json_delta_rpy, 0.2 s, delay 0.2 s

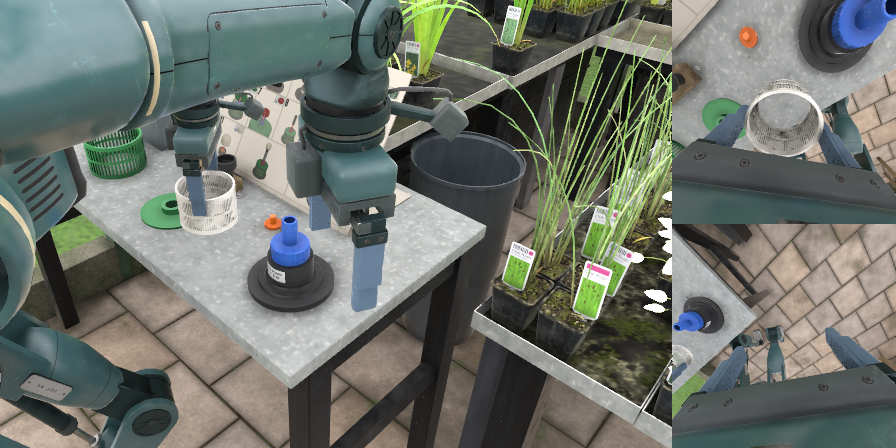R 396 -273 1076, 0 0 -100, 0 -100 0, 110. L 320 136 912, 0 0 -100, -34 -94 0, 92. Base. Camera 249 -663 1409, 28 76 -58, 94 -33 2

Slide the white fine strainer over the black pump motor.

{"left": {"position": {"x": 25.5, "y": -26.8, "z": 23.1}, "rotation": {"roll": 0.0, "pitch": 0.0, "yaw": 5.6}, "grip": 0.82}}
